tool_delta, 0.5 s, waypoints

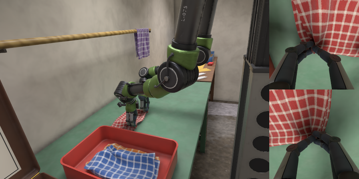R 20 495 983, 1 100 2, 43 -2 90, 0, tips 0 -5 144, 12 5 147, -12 5 144. L -54 496 827, -1 100 -2, 43 2 90, 0, tips 0 3 144, 12 -10 147, -12 -9 146. Base. Camera 521, -3 33 94, 100 10 0

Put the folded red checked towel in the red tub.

R457500499500500500500t500527481i500476486m500484491 L457499499t500472481i500525486m500522488 B500500500
